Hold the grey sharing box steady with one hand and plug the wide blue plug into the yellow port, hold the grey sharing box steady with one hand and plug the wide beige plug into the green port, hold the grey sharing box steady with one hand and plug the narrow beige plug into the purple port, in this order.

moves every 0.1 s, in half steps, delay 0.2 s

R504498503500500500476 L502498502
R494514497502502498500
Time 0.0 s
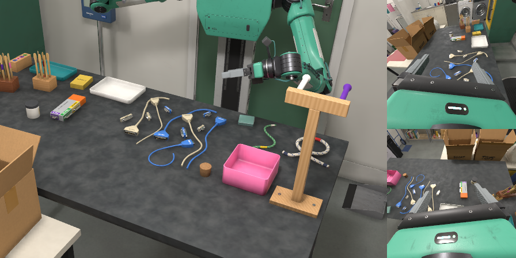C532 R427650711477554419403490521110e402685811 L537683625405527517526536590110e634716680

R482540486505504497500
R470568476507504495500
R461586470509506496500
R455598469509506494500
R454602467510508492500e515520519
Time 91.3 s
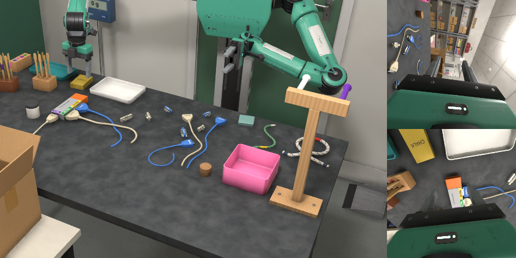C532 R397720690499600496592499461077e395649784 L540691664456500410500400500055e647712681

hold
hold
hold
hold
hold
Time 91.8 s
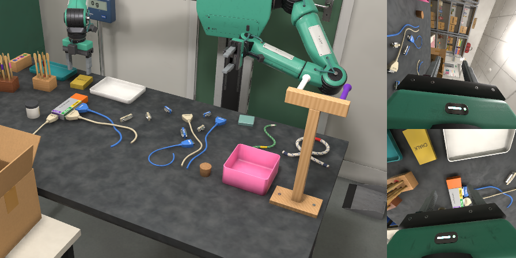C532 R397719691499600497592499461077e395649785 L539692664456500410500400500055e647712681

hold
hold
hold
hold
hold
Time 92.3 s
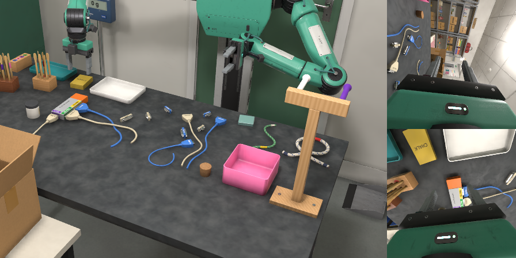C532 R397719691499600497592499461077e395649785 L539692664456500410500400500055e647712681

done
